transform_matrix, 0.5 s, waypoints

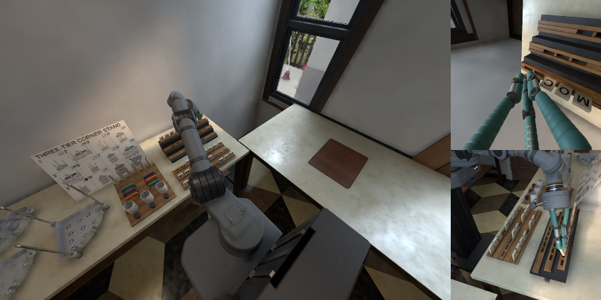R 783 -322 161, 25 -58 -78, -70 45 -56, 10. Base. Camera -2 118 825, 49 -42 -76, -65 -76 0
matrix: -0.669 -0.699 0.252 0.783 -0.683 0.446 -0.578 -0.322 0.291 -0.559 -0.776 0.161; gripper: 0.010
base: 0.000 0.000 0.000

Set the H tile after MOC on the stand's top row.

matrix: -0.670 -0.697 0.255 0.783 -0.681 0.440 -0.586 -0.325 0.296 -0.566 -0.770 0.151; gripper: 0.008
